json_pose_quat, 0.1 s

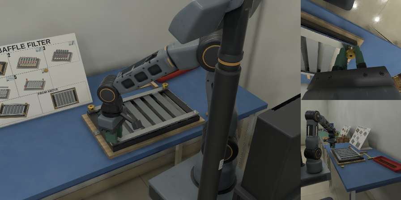R 309 243 56, -1 0 -100, -49 87 0, 23. Base. Camera -436 638 766, 67 -49 -56, -59 -81 1
{"arm": {"position": [0.309, 0.243, 0.056], "rotation": [0.003, 0.256, -0.967, 0.000], "gripper": 0.023}, "base": [0.000, 0.000, 0.000]}

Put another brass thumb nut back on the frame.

{"arm": {"position": [0.309, 0.243, 0.051], "rotation": [0.003, 0.198, -0.980, 0.000], "gripper": 0.000}}
